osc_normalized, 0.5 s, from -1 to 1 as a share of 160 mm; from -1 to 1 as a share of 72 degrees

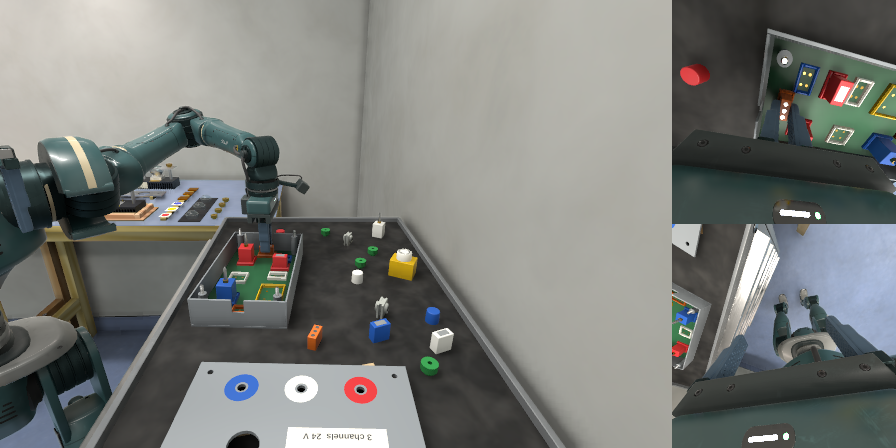R 283 50 1301, 0 0 -100, 0 -100 0, 110. L 206 499 1120, 0 1 -100, 68 -73 -1, 12. Base. Camera 799 80 1457, -63 69 -37, 73 68 3

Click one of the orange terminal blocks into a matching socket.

[0.000, 0.000, 0.000, 0.000, 0.000, 0.000, -1.00, -0.004, 0.002, -0.065, 0.000, 0.000, 0.000, 0.99, 0.000, 0.000, 0.000]
